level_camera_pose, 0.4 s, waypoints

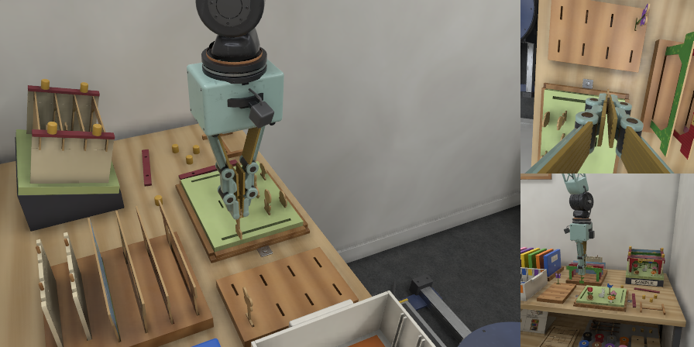R -34 513 617, 0 100 -1, -92 -1 -40, 2. Base. Camera 639, 0 59 81, 100 -1 0
R491628404500600499408499460002 B500500500

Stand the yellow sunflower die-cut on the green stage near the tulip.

R493630426500600500408500460000
